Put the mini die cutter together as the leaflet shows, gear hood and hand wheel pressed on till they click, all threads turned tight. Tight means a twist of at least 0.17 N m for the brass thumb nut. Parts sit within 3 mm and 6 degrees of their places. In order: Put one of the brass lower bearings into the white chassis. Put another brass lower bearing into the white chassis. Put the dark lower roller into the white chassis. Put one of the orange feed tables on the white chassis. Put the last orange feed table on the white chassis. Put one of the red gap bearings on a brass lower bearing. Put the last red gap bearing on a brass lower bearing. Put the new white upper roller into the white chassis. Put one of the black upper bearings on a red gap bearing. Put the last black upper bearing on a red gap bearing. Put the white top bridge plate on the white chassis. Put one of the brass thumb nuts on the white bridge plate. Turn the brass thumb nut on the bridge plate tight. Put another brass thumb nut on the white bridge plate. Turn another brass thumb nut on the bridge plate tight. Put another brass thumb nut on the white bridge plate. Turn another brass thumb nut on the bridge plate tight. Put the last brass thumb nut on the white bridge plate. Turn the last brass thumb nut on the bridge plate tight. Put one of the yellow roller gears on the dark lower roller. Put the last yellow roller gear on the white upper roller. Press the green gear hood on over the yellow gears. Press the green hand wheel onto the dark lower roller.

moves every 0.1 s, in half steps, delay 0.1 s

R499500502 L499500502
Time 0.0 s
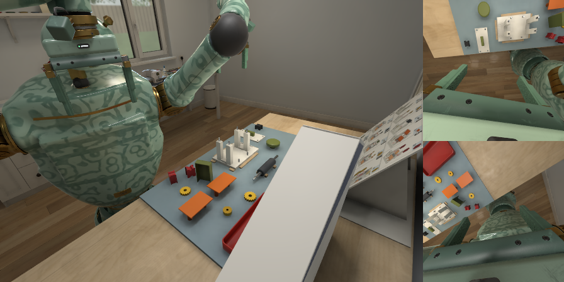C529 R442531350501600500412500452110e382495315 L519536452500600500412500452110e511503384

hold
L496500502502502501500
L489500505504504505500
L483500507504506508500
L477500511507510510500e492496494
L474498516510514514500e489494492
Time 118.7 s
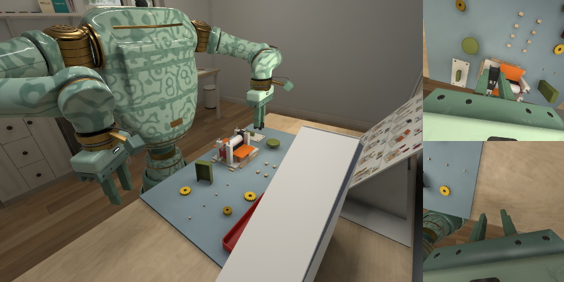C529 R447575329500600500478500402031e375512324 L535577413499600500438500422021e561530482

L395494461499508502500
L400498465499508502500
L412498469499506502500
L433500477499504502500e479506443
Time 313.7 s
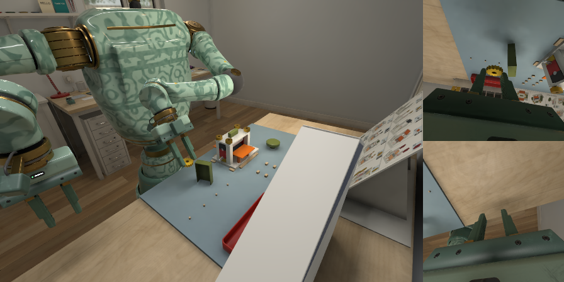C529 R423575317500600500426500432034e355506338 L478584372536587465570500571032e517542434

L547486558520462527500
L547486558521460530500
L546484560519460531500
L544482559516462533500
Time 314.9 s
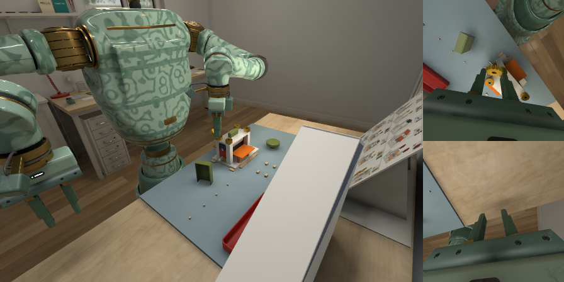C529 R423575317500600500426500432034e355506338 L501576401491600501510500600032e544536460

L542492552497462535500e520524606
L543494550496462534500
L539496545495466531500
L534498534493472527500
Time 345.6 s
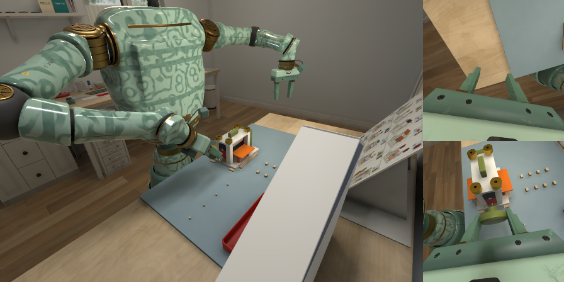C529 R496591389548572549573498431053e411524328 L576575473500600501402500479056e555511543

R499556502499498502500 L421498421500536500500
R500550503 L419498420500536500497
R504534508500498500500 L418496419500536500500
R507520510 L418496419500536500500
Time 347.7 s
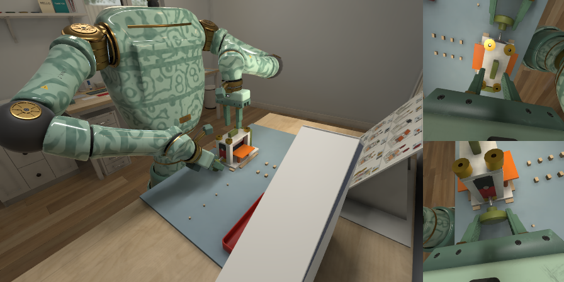C529 R497604391547573550574499433053e416532331 L514576412500600500426500568037e560537466

R507498507497502500500 L499526504
R509500511 L501538506502500501500
R509500511 L500538503
R507498507 L499528502
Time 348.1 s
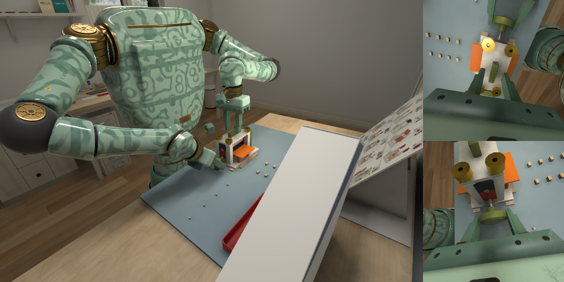C529 R498604393547574549573498432053e417532331 L514582412500600500426500568037e559541468

hold
hold
L500500500
hold
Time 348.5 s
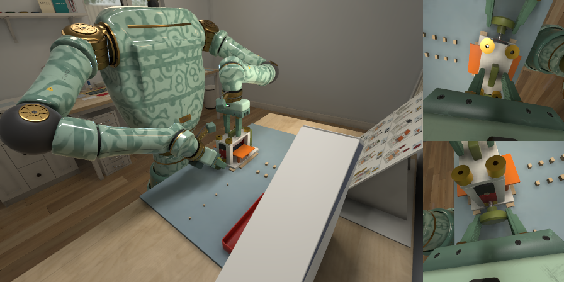C529 R499604393547574549573498432053e418533331 L514585413500600500426500568037e558543469

hold
hold
R504500505 L500498500500500500463
R506500509
R506500509
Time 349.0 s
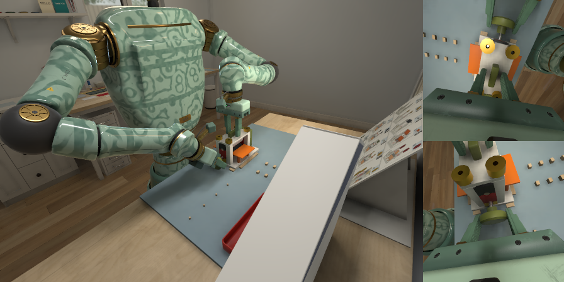C529 R499604394547574549573498432053e419533331 L514585412500600500426500568016e558543469

R504498508
R504498505
hold
hold
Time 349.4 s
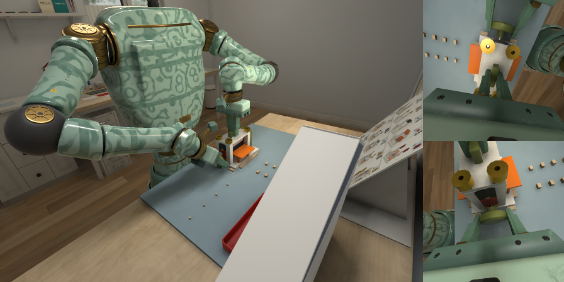C529 R501604395547574549573498432053e420534332 L514585412500600500426499568013e558543469

R504500505 L499502502
R506502509 L497504500
R509502511 L497506498
R513502517 L497508498
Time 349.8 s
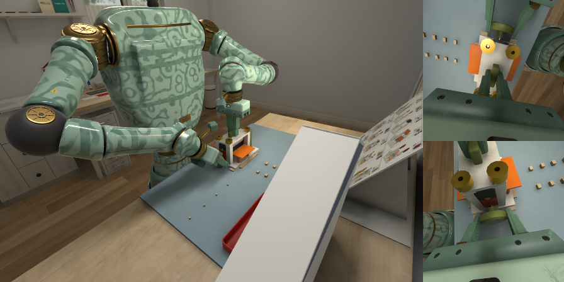C529 R501604395547574549573498432053e420534332 L514585412500600500426500568013e558543469

R516504519 L495510497e491516499
R518504523
R518504523
R518504523 L493512495
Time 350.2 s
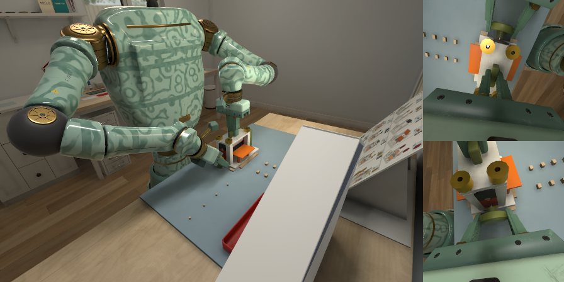C529 R501604396547575548573498432053e421535332 L514585412500600501426500568013e557544469

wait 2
R513504517 L495510497
R509504511 L497508498
R504502508
R500502503 L497506500
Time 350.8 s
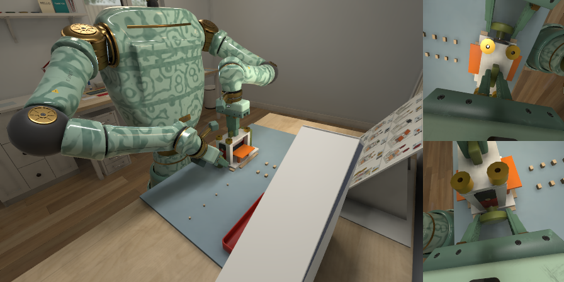C529 R501604396546575548573498432053e421535332 L514585412501600501426500568013e557544468

R495502497 L499504502
R492500494
R492500494
hold
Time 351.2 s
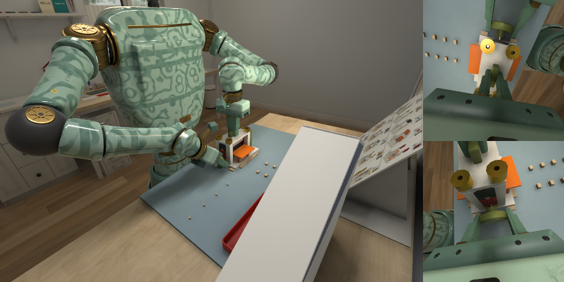C529 R501604395547574549573498432053e420534332 L514585412500600501426500568013e557544468

hold
R499502502
R502502504 L499502502
hold
R502502504
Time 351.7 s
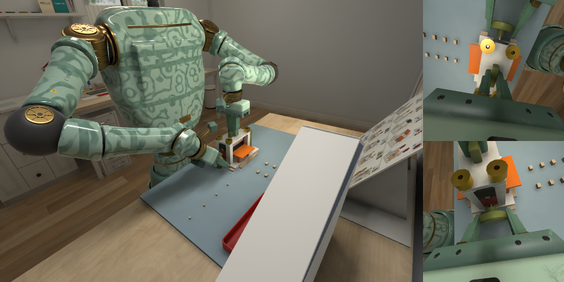C529 R501604395547574549573498432053e420534332 L514585412500600501426500568013e557544468

hold
hold
R499502502502500501510 L499502502497500500517
hold
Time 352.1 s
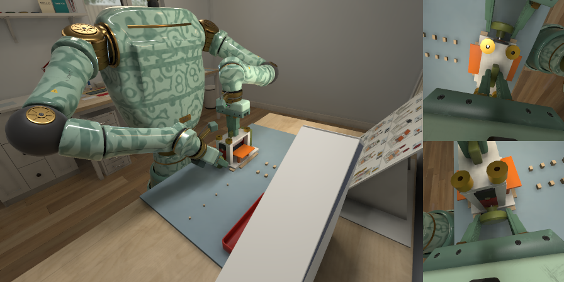C529 R501604395547574549573498432053e420534332 L514585412500600501427500568013e557544468

hold
L500500500500500500500
hold
hold
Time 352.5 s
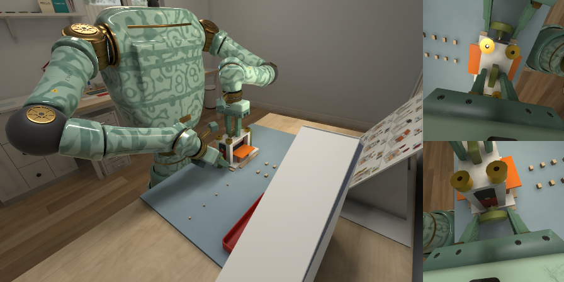C529 R501604395547574549573499432063e420534332 L514585413500600500427500568030e557545469

R498496499 L500496500
R491484491 L499478502
R484468484 L502460504500500500511
R484454484 L513450517
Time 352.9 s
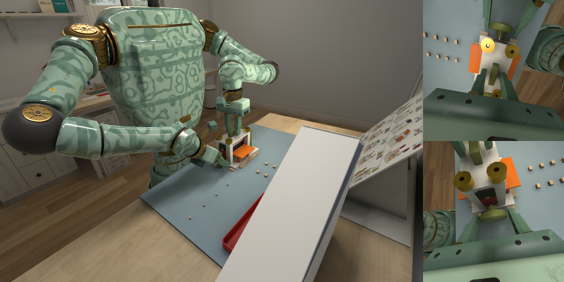C529 R500602394547574549573499432063e420533331 L514582413500600500427500568035e558543468

R487446488500498500507 L527448531500500500521
R485440487 L544454549e532466555
R481438479500500500517 L555462561500500500520e531474577
R467440464 L559466569502500501500e529474590
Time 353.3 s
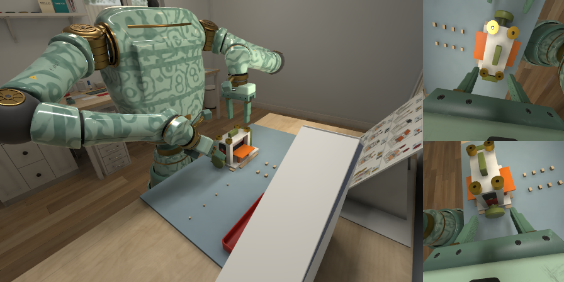C529 R497591391547573549574499432084e414526329 L521572420500600500427500568077e564534474

R455444450500500500515 L560468570502500501519
R450446447 L558468566
R453450449500498500508 L553470563501500498509
R463460459 L544476551
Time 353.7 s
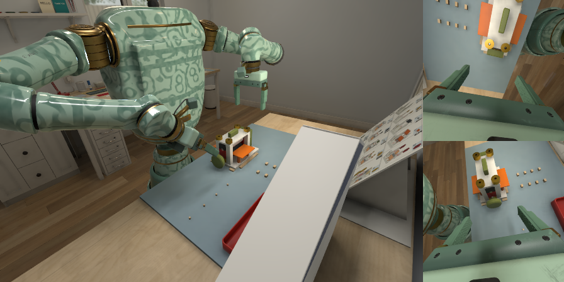C529 R487579381547573549573499432110e400517328 L533566434500600499427500568110e569528493

R472472470 L533482536502500501500
R484486484 L518490520
R495494494
hold
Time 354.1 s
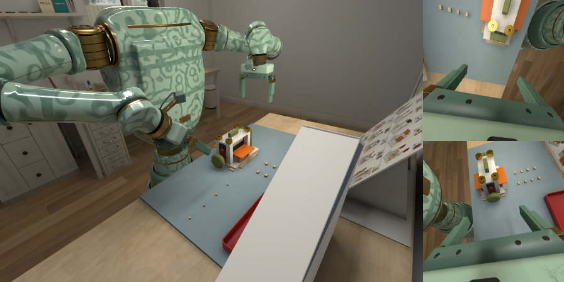C529 R483574376547573550574499433110e391513330 L539562440499600500427500568110e570524504

hold
hold
hold
hold
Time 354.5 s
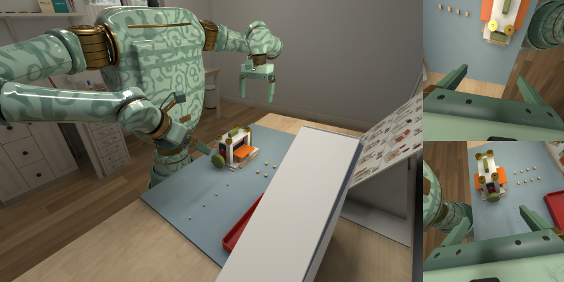C529 R483574375546573550574499433110e391513330 L539563440500600500427500568110e570524504

L500500500
hold
hold
hold
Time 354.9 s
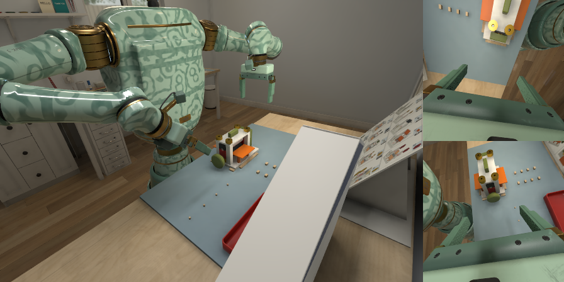C529 R483574375546573550574499433110e391513330 L539563440500600500427500568110e570524504

done
